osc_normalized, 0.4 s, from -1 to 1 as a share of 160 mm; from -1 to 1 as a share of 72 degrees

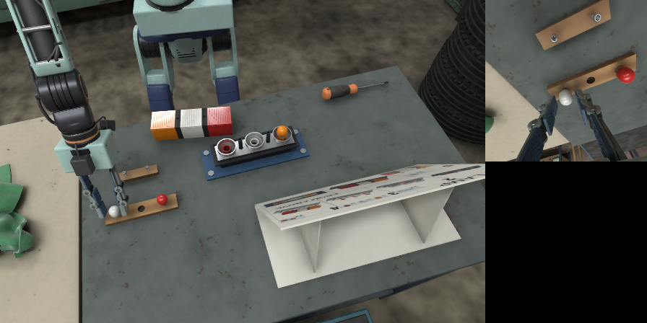R 598 -161 49, 42 0 -91, 1 100 0, 37. Camera 908 128 720, -50 2 -86, 10 99 -4

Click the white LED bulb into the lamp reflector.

[0.000, 0.000, 0.000, 0.000, 0.000, 0.000, 0.99]
